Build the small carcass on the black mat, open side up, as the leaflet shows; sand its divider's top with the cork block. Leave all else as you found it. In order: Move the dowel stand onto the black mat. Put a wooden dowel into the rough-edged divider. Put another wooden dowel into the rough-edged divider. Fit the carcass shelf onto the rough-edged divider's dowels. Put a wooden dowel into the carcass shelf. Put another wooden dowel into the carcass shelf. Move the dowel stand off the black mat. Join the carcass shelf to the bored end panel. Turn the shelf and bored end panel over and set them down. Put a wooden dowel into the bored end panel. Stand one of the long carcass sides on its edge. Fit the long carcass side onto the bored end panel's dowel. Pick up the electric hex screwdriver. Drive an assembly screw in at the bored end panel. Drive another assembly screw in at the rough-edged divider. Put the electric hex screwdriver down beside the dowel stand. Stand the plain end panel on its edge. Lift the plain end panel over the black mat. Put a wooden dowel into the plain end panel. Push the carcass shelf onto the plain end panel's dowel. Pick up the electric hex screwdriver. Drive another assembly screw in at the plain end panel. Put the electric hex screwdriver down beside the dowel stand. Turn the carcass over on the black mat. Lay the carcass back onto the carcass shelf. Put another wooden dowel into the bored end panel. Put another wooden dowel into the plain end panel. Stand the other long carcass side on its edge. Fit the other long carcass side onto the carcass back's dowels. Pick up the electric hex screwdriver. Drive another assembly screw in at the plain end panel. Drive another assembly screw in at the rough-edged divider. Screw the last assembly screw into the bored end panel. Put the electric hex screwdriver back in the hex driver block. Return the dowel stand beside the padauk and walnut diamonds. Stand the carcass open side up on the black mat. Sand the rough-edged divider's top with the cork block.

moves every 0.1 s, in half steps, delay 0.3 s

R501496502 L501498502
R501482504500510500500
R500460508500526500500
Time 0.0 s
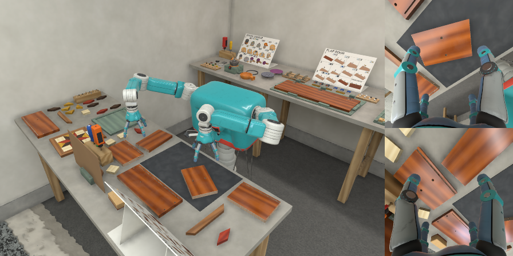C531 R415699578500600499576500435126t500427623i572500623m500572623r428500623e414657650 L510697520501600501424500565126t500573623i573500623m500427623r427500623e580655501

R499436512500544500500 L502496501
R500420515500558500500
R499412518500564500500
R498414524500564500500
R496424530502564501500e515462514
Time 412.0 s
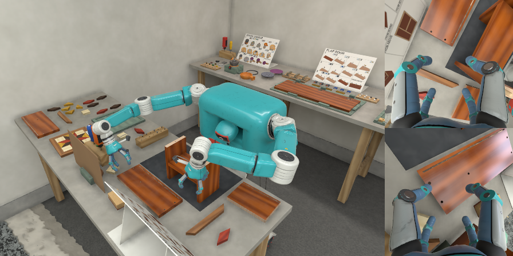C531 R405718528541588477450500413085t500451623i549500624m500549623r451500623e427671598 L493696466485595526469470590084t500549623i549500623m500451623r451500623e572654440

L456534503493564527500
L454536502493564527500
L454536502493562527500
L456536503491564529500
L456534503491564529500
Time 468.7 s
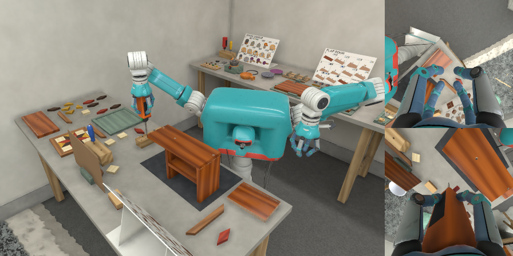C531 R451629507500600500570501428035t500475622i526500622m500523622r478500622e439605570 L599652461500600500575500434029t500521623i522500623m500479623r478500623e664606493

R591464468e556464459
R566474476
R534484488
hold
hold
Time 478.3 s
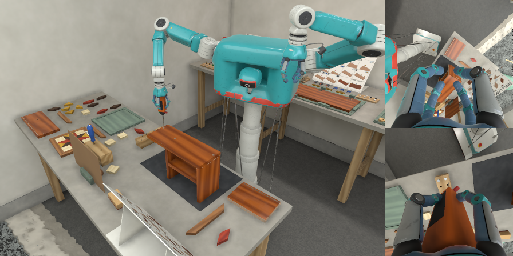C531 R448683620500600500473500404035t500474622i526500622m500523622r478500622e454582674 L587593493500600500556500417029t500521623i522500623m500479623r478500623e657560499

Ri456500464m498456460
R501496498m498456459
Rm498456459
Rm498456460
Rm498456460
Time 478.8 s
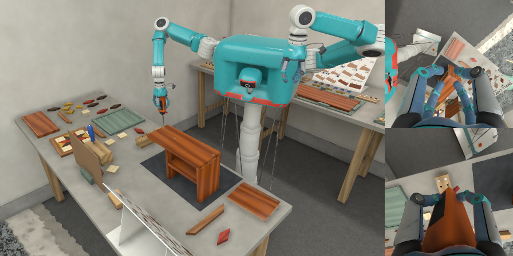C531 R448683619500600500474500404035t500474622i526500622m500523622r478500622e453582674 L587593493500600500556500417029t500521623i522500623m500479623r478500623e657560499

Rm498456460
Rm498456459
R502502507m498456459
R503512519m497456460
R504518526m497456460
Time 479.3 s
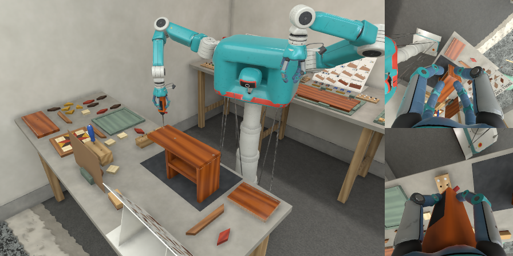C531 R448683619500600500473500404035t500474622i526500622m500523622r478500622e453582674 L587593494500600500556500417029t500521623i522500623m500479623r478500623e657560499

R503518519m497456460
R504514509m497456460
R501508502m497456460
R501504502m497456460
R501504502m497456460
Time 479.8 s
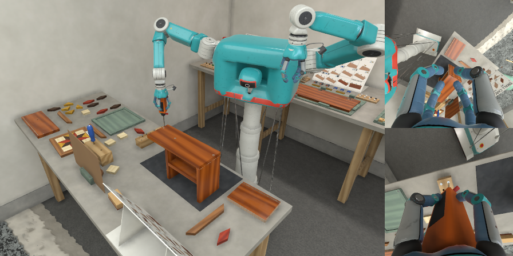C531 R448688623500600500473500404035t500474622i526500622m500523622r478500622e453582673 L587593494500600500556500417029t500521623i522500623m500479623r478500623e657560499

R502504501m497456460
Rm497456460
Rm497456460
Rm497456460
Rm497456460
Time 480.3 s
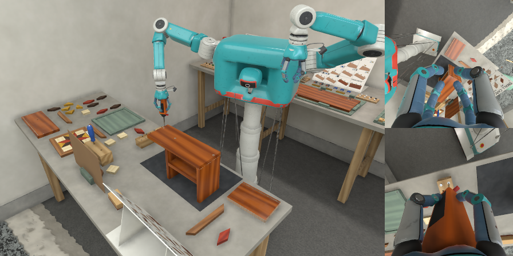C531 R449690623500600500474500404035t500475622i526500622m500523622r478500622e452582672 L587593494500600500556500417029t500521623i522500623m500479623r478500623e657560499

Rm497456460
Rm497456460
Rm497456460r543499466
Rm497456460
Rm497456460
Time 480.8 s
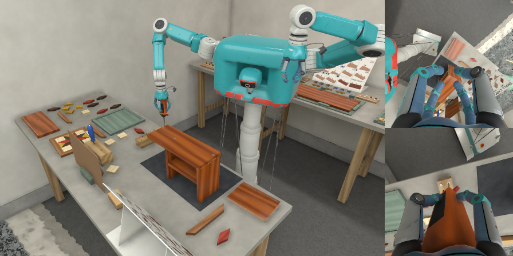C531 R449690623500600500474500404035t500474622i526500622m500523622r478500622e452582672 L587593494500600500556500417029t500521623i522500623m500479623r478500623e657560499

Rm497456460
R499496502m497456460r543499465
R500490500m497456460
R502482499t500533477m497456460
R502472499m497456460
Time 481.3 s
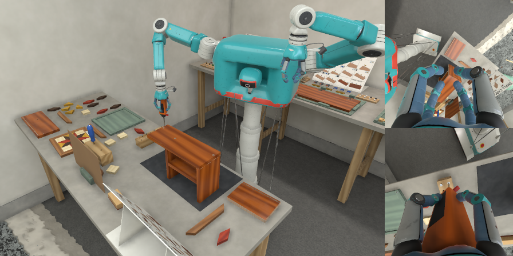C531 R448690624500600500473500404035t500474622i526500622m500523622r478500622e452582672 L587593493500600500556500417029t500521623i522500623m500479623r478500623e657560499

R502464501m497456460
R502456501m497456459
R502452501m497456459
R500452500m497456459
R500460500m497456460
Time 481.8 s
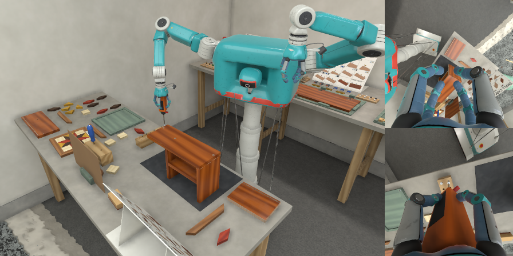C531 R449683623500600500473500404035t500475622i526500622m500523622r478500622e456581677 L587593494500600500556500417029t500521623i522500623m500479623r478500623e657560499

R502478501m497456460
Rm497456460
Rm497456459
Rm497456459
Rm497456460
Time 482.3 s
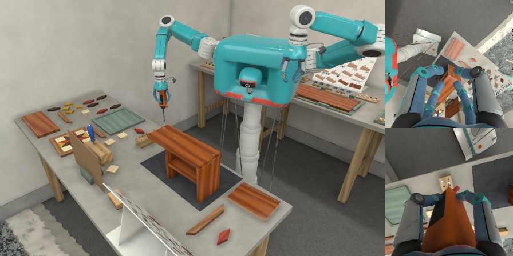C531 R449675623500600500473500404035t500475622i526500622m500523622r478500622e460581682 L587593494500600500556500417029t500521623i522500623m500479623r478500623e657560499

Rm497456460
R499496502m497456460
Rm497456460
R501496502m497456460
Rm497456460
Rm497456459
R502494501m497456459
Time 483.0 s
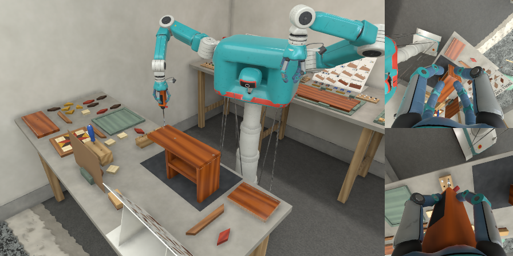C531 R449676623500600500473500404035t500475622i526500622m500523622r478500622e460581682 L587593494500600500556500417029t500521623i522500623m500479623r478500623e657560499

R511480482501492496500m497456459
R525462459501482490500m497456459
R539444436503474482500m497456459
R550434420504468478500m497456459
R557436407502472486500m497456459
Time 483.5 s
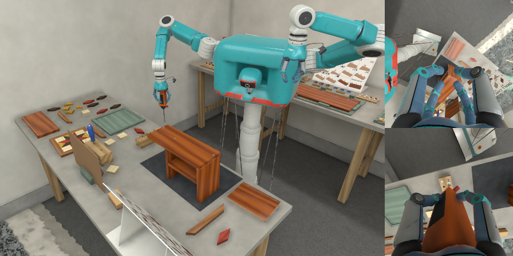C531 R450673621502600500478501403035t500475622i526500622m500523622r478500622e459581680 L587592494500600500556500417029t500521623i522500623m500479623r478500623e657560499

R561444402500480494500m497456459
R561448402501484498500m497456459
R561452400500484500500m497456459
R562454398498484499500m497456459
R562454398498484499500m497456459e487474377
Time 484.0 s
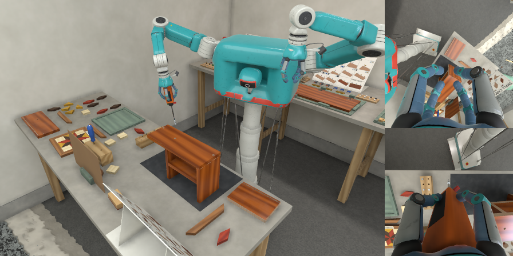C531 R465658597514599504502504400035t500475622i526500622m500523622r478500622e447578659 L587593493500600500556500417029t500521623i522500623m500479623r478500623e657560499

R561452400500486500500m497456459e499472376
R563454403500486500500m497456459e511476379
R563454403498484499500m497456459e522478384
R561452400498484499500m497456459e532482386
R562452398498484499500m497456459e541484391
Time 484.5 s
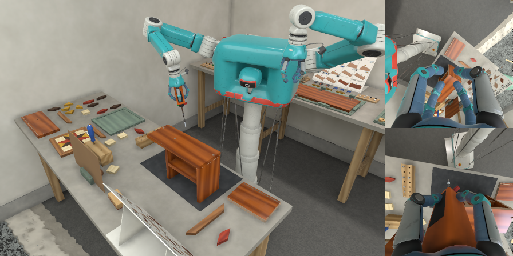C531 R482646569513599507517504401035t500475622i526500622m500523622r478500622e444572624 L587593493500600500556500417029t500521623i522500623m500479623r478500623e657560499

R561456400498484499500m497456459e550486395
R564460399498484501500m497456459e558490397
R564466397498484501500m497456459e565496399
R566476395495486505500m497456459e575500404
R566484395492486508500m497456459e584506408
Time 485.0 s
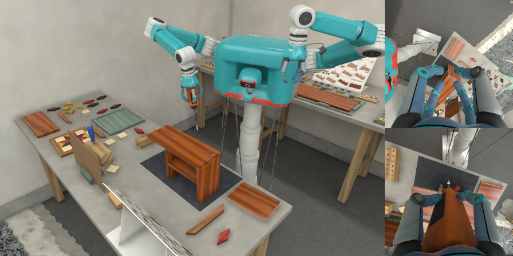C531 R499634541512599508532504405035t500475622i526500622m500523622r478500622e457568594 L587593493500600500556500417029t500521623i522500623m500479623r478500623e657560499

R565490395491486510500m497456459r543499464e592510415
R564494397489486510500m497456459e599516422
R557496409489488510500m497456459e593520437
R543496429492490508500m497456459e580518453
R523494459m497456459
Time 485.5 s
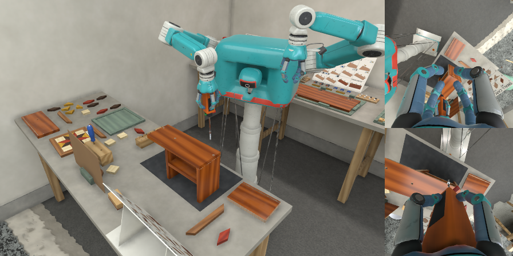C531 R517630511505600505544502410035t500475622i526500622m500523622r478500622e481570569 L587593493500600500556500417029t500521623i522500623m500479623r478500623e657560499

R507494487m497456459
R498496501498500501500m497456459
Rm497456459
Rm497456459
R483498495m497456459
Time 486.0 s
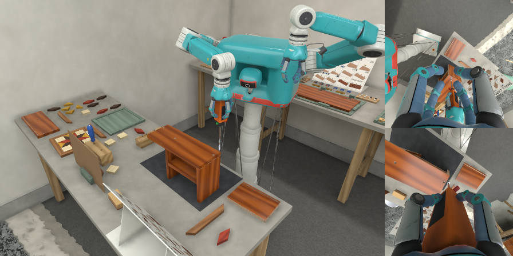C531 R525630498500600501550501413035t500475622i526500622m500523622r478500622e492573562 L587593493500600500556500417029t500521623i522500623m500479623r478500623e657560499

R461502490498500499500m497456459
R465512493m497456459
R484518498m497456459
R498512501m497456459
Rm497456459
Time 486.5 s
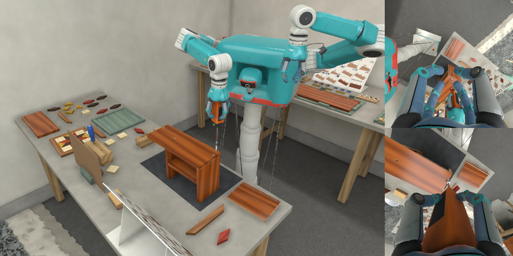C531 R520631496500600499550500413035t500475622i526500622m500523622r478500622e490575563 L587593493500600500556500417029t500521623i522500623m500479623r478500623e657560499

Rm497456459
Rm497456459
Rm497456459
Rm497456459
Rm497456459
